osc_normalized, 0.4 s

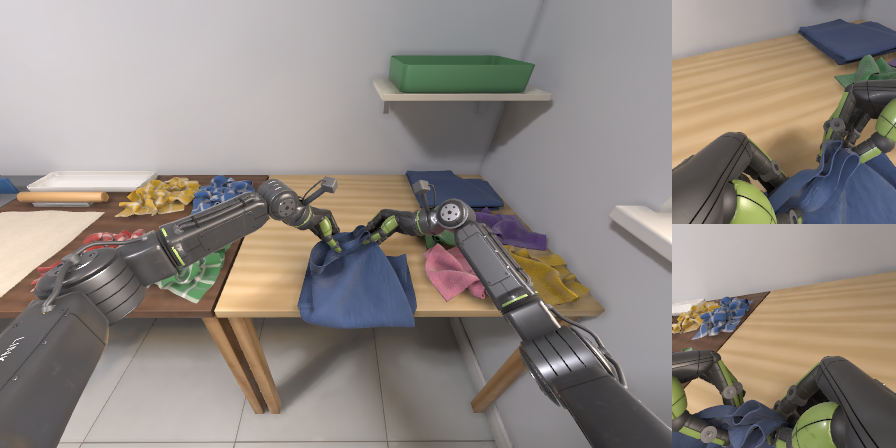R 617 -74 874, -22 79 -57, 98 18 -13, 0, tips 16 35 126, 23 50 126, 1 50 126, -13 47 122, -27 49 110. L 601 -8 866, -21 -50 -84, -98 11 18, 2, tips 15 -30 123, 21 -48 125, 6 -47 125, -12 -47 122, -28 -89 109. Base. Head 0 38. Camera 110 -1 1317, 79 0 -62, 0 -100 0

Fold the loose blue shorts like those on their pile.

[0.078, -0.004, -0.126, -0.046, 0.024, 0.035, 1.00, 0.000, 0.000, 0.000, 0.000, 0.000, 0.000, 0.000, 0.000, 0.000, 0.000, 0.000, 0.000, 0.000, 0.000, 0.000, 0.074, -0.003, -0.123, 0.006, 0.002, -0.016, 1.00, 0.000, 0.000, 0.000, 0.000, 0.000, 0.000, 0.000, 0.000, 0.000, 0.000, 0.000, 0.000, 0.000, 0.000, 0.000, 0.000, 0.000, 0.000, 0.000, 0.000]
